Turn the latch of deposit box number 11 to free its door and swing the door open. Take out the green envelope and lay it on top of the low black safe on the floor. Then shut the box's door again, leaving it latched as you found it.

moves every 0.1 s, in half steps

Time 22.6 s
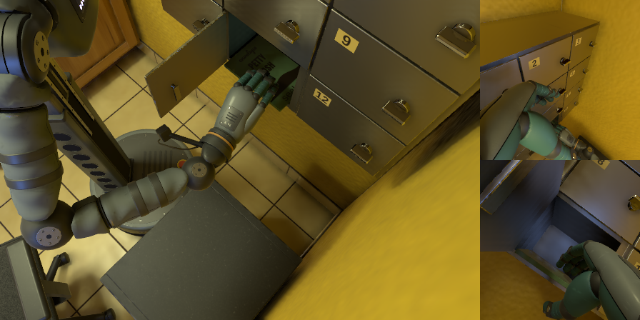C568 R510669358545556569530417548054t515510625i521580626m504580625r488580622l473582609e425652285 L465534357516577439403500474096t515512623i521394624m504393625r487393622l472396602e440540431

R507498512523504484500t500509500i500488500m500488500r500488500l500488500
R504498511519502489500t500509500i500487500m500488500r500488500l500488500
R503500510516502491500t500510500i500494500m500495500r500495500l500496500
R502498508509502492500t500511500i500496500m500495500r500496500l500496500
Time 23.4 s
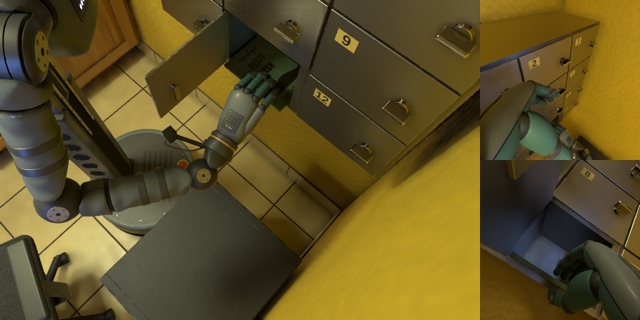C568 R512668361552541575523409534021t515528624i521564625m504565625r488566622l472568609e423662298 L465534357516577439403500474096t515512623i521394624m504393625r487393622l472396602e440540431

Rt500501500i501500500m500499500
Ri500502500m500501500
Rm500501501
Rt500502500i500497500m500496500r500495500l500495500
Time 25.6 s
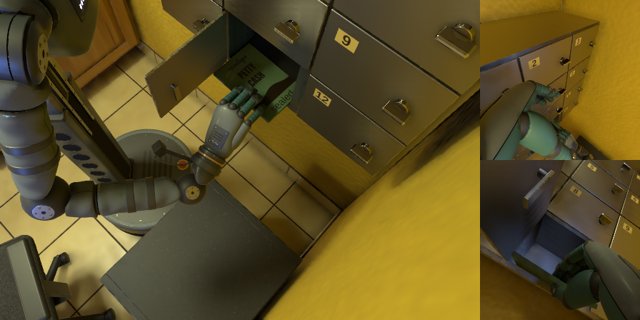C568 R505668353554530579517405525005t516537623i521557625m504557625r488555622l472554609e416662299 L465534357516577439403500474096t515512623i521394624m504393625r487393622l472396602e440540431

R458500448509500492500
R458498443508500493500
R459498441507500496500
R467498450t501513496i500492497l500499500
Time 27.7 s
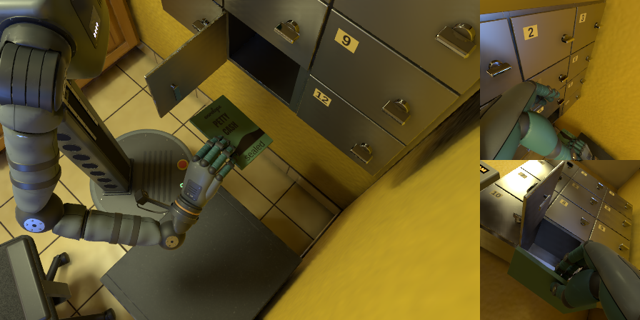C568 R493688335555521581512402517003t516538623i521557625m504555626r488554621l472553609e408677297 L465554357516577439403500474096t515512623i521394624m504393625r487393622l472396602e441559432

R498540501e500540500 L498540504e500540500
R498536504e499540498 L498536504e499540498
R498538504e500540500 L498538504e501540497
R498538501e500540500 L497538502e501540497
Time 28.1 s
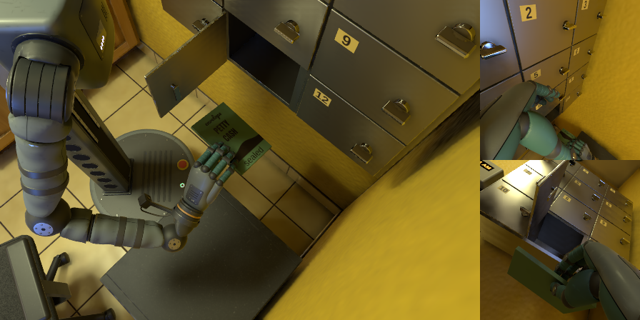C568 R493697335555521581512402517003t516538623i521557625m504555626r488554621l472553609e408686297 L465563357516577439403500474096t515512623i521394624m504393625r487393622l472396602e441567432

R498538501e500540500 L497538502e501540497
R498538501e500540500 L497538502e500540500
R498538501e500540500 L498540504e500540500
R499534503e499538498 L498536504e499540498
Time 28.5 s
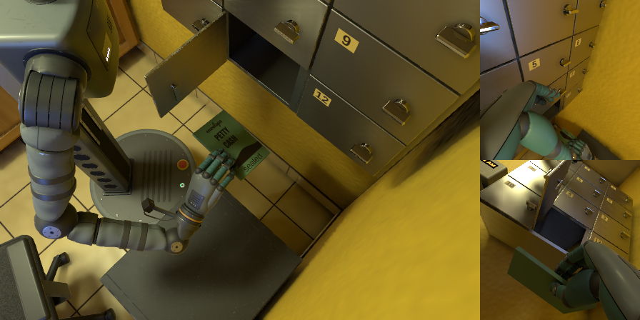C568 R493705335555521581512402517003t516538623i521557625m504555626r488554621l472553609e408695297 L465571357516577439403500474096t515512623i521394624m504393625r487393622l472396602e441576432

R498524504e495534496 L497526502e495536491
R497512502e496520498 L497512502e496522493
Rt498511496
hold
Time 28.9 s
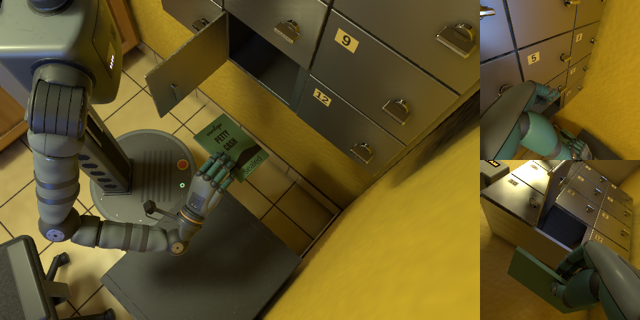C568 R493709335555521581511402517003t516538623i521557625m504555626r488554621l472553609e407700296 L465575357516577439403500474096t515512623i521394624m504393625r487393622l472396602e440581431

hold
hold
R497502499500502500500
R494514490499510503500
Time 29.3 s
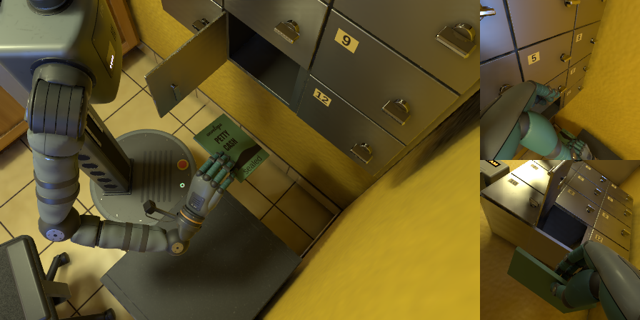C568 R493709335555521581512402517003t516538623i521557625m504555626r488554621l472553609e407700296 L465575357516577439403500474096t515512623i521394624m504393625r487393622l472396602e440581431

R491526480497520506500
R488534475496524509500
R486536471497526511500
R485540467497528511500
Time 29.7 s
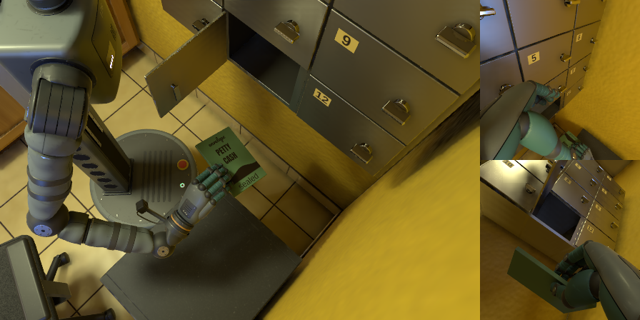C568 R491716329566526570521404516003t516538623i521557625m504555626r488554621l472553609e400699299 L465575357516577439403500474096t515512623i521394624m504393625r487393622l472396602e440581431

R484542465497530511500
R482542464497532511500
R479544464495534512500
R479544464495532515500
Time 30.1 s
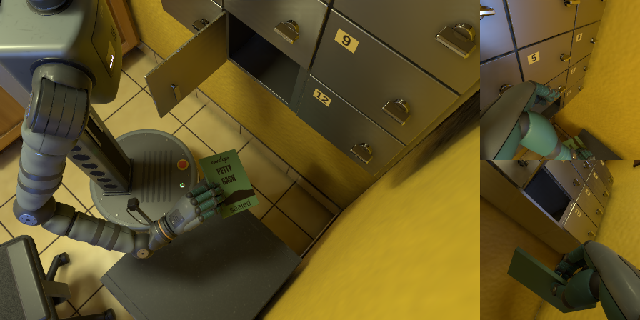C568 R488726320579534551533406512003t516538623i521557625m504555626r488554621l472553609e392699305 L465575357516577439403500474096t515512623i521394624m504393625r487393622l472396602e440581431

R478542462496532514500
R477542460495534512500
R476544463494534513500
R475544461495534515500
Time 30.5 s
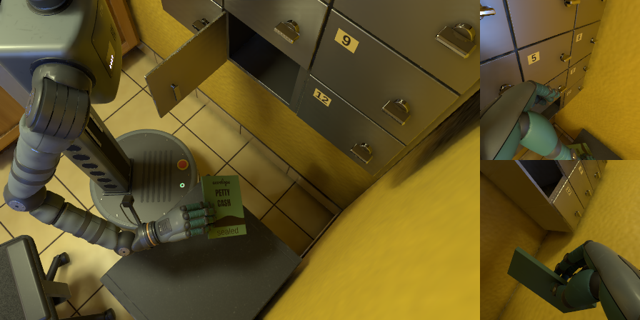C568 R483736310585545529545411505003t516538623i521557625m504555626r488554621l472553609e386698313 L465575357516577439403500474096t515512623i521394624m504393625r487393622l472396602e440581431

R475542461496532514500
R475542464496532514500e486498524
R475544464495532515500i499489495
R473544465495530515500
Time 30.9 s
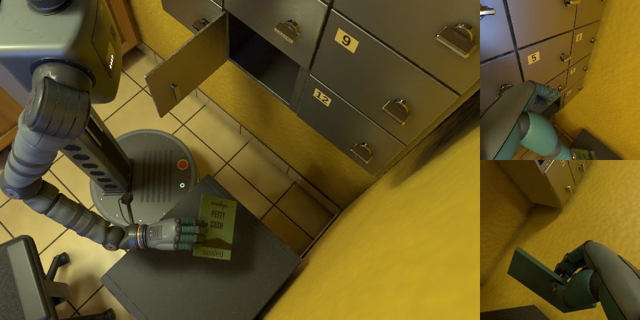C568 R478747301584555506555417495003t516538623i521557625m504555626r488554621l472553609e383698320 L465575357516577439403500474096t515512623i521394624m504393625r487393622l472396602e440581431

R474542467495530512500
R475542468495530512500
R474542471496526514500
R473542474497524511500
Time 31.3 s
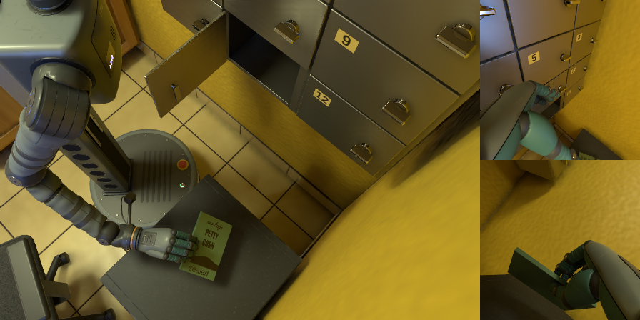C568 R472757292577563487561422485003t515538623i521556625m504555625r488554621l472553609e384700327 L465575357516577439403500474096t515512623i521394624m504393625r487393622l472396602e440581431

R475544477496522509500
R475544484498518508500
R476542491499512505500
R477542500498508504500
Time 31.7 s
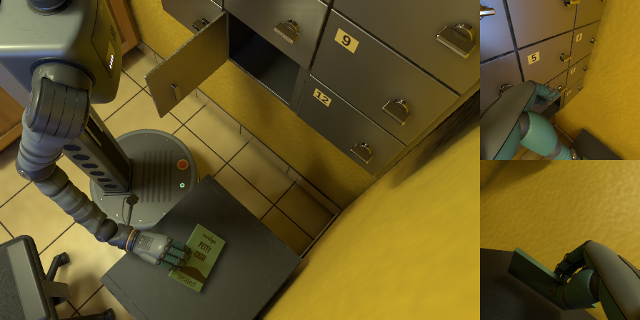C568 R466767288571567476563425478003t515538623i521556625m504555625r488554621l472553609e387703331 L465575357516577439403500474096t515512623i521394624m504393625r487393622l472396602e440581431

R480542505
R481540507500500500500
R484534505
R487530505t499514495i499492497
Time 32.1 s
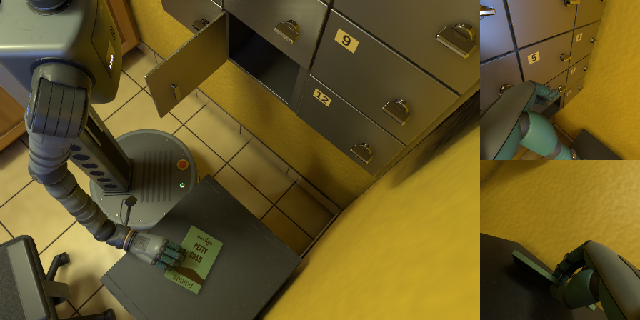C568 R462775289570566475563425478004t515535624i521555624m504555625r488553621l472553609e393706329 L465575357516577439403500474096t515512623i521394624m504393625r487393622l472396602e440581431

R491526505
R495516503
Ri500493498r501500500
hold
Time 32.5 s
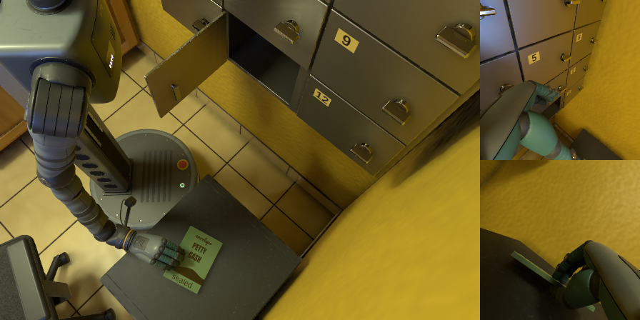C568 R461778289571566474562424478006t515534624i521555624m504556625r488554621l472553609e397708328 L465575357516577439403500474096t515512623i521394624m504393625r487393622l472396602e440581431

hold
R500506500504500511500t500508498i500496499m500497499
R498506501507500519500t500499500i499500500m500499500r499500500
R495504503509500523500i500501500m500501500r499501500l500501500
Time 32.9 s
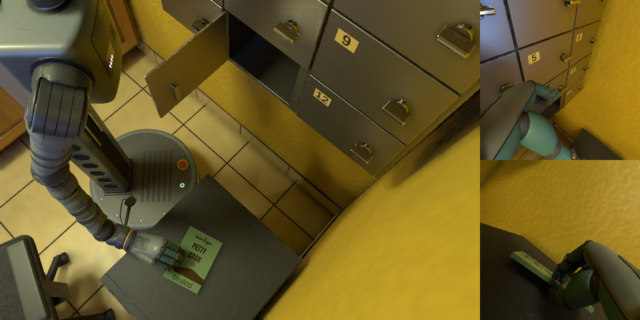C568 R461779289565572476568430476012t515530625i520556625m504557626r488554621l472554609e394706329 L465575357516577439403500474096t515512623i521394624m504393625r487393622l472396602e440581431

R493500504509500523500t500501499i500502500m500502500r500502500l500502500
R487498505508500521500t500501499i500502499m500502499r500503500l500503500
R480496509508500518500t500500499i500502499m500502499r500503500l500504500
R472490512505500513500t500495499i500510500m500509499r500508500l501508500
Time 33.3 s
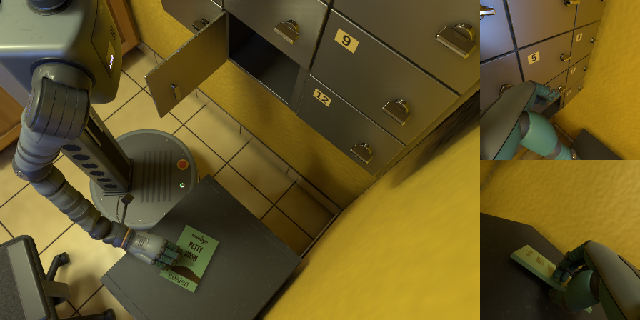C568 R457779291554582481577443472017t515528625i521559624m504561625r488557621l472558609e386702330 L465575357516577439403500474096t515512623i521394624m504393625r487393622l472396602e440581431

R470486513t500493499i500515501m500511499r500513500l501512500
R482490508i500511501m500509500r500512501l500510500
R495496503500500500500t500498501i500503501m500503501l500508500
Rt500500501l500506500
